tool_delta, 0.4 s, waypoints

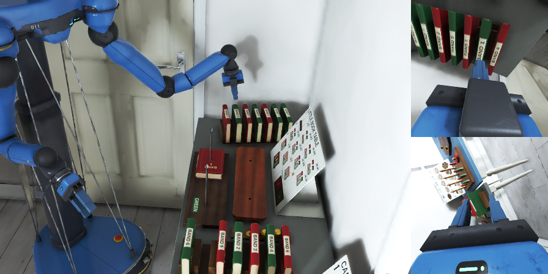R -361 990 1014, 65 58 -49, -46 82 34, 42. L 157 988 1783, 19 98 2, -98 19 -6, 0. Base. Camera 1209, 1 57 82, 100 -2 0

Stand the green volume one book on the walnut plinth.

R500500500 L497493546481500500540 B500500500
